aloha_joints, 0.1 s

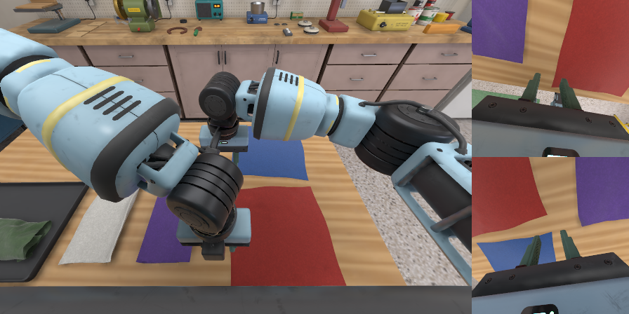R joints 107 7 -86 82 85 -93 -104, 490 25 962, 0 -1 -100, 1 100 -1, 39. L joints 135 13 -111 132 98 -63 112, 279 32 960, -1 0 -100, -1 -100 1, 39. Torso joints 445. Base. Head 0 49. Camera 170 -1 1356, 66 0 -75, 0 -100 0
[2.357, 0.230, -1.945, 2.300, 1.704, -1.104, 1.952, 0.35, 1.876, 0.119, -1.500, 1.439, 1.484, -1.631, -1.817, 0.36, 0.445, 0.000, 0.000, 0.000, -0.001, 0.849]

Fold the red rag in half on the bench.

[2.358, 0.236, -1.947, 2.305, 1.701, -1.103, 1.952, 0.35, 1.876, 0.113, -1.501, 1.434, 1.484, -1.632, -1.817, 0.36, 0.445, 0.000, -0.017, 0.000, -0.001, 0.849]
